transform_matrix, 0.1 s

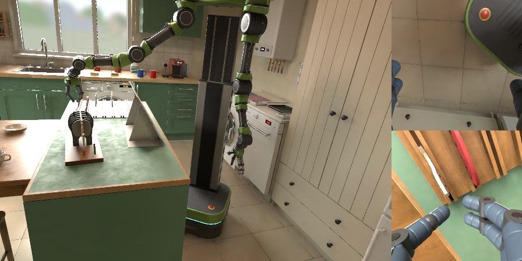R 448 -775 998, -3 13 -99, -26 96 14, 15, tips 0 -17 146, 12 15 146, -12 15 146. L 145 266 628, 8 5 -100, -82 -56 -10, 126, tips 0 75 145, 12 -74 147, -12 -74 147. Base. Camera 1695 392 1427, -90 -26 -34, -31 95 9
right matrix: -0.965 -0.258 -0.035 0.448 -0.261 0.956 0.134 -0.775 -0.001 0.138 -0.990 0.998; gripper: 0.015; thumb: 0.000 -0.017 0.146; index: 0.012 0.015 0.146; middle: -0.012 0.015 0.146
left matrix: 0.565 -0.821 0.079 0.145 -0.825 -0.563 0.054 0.266 0.000 -0.095 -0.995 0.628; gripper: 0.126; thumb: 0.000 0.075 0.145; index: 0.012 -0.074 0.147; middle: -0.012 -0.074 0.147
base: 0.000 0.000 0.000

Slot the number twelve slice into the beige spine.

right matrix: -0.965 -0.258 -0.034 0.448 -0.260 0.956 0.135 -0.776 -0.002 0.139 -0.990 0.997; thumb: 0.000 -0.016 0.145; middle: -0.012 0.016 0.146
left matrix: 0.565 -0.821 0.079 0.145 -0.825 -0.562 0.055 0.266 0.000 -0.096 -0.995 0.628
base: -0.050 -0.033 0.043
